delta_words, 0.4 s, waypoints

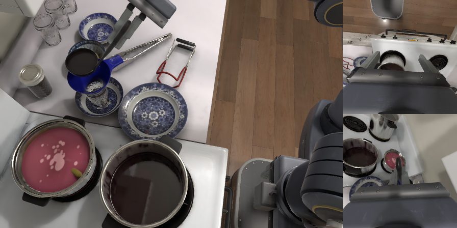R -103 406 366, -61 54 -58, -78 -54 32, 7. L 167 469 56, 0 100 0, -19 0 -98, 110. Camera 1678, 1 89 45, 100 -1 0

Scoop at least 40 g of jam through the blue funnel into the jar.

R right 13 down 15 away 15 tipaway 9 ccw 12 tipleft 3 close 7 L right 0 tipaway 0
